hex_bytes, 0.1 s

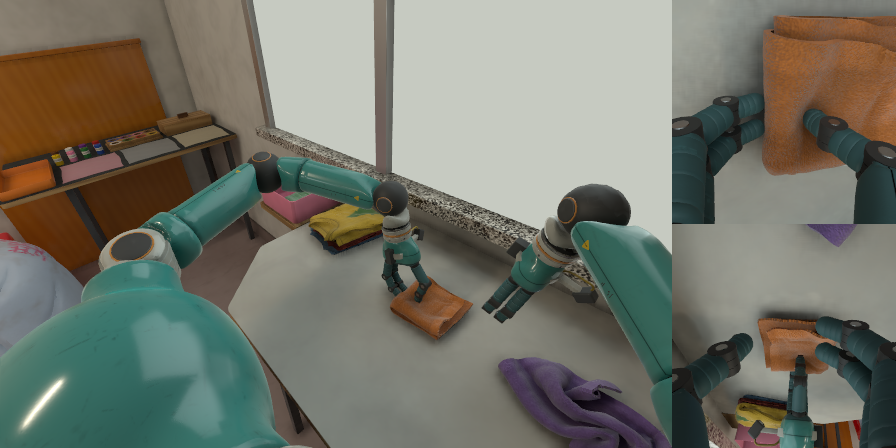R 265 470 426, -16 94 30, -70 10 -70, 49, tips 0 -33 145, 12 32 146, -12 33 146. L 123 574 548, 17 97 -19, 66 -26 -71, 29, tips 0 24 145, 12 -23 146, -12 -23 147. Base. Camera 598, -4 56 83, 100 8 0

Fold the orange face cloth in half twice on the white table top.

8008008008008008009C080080080080080080080080080080381280181F803801D418007F080080080D800800813800800800800
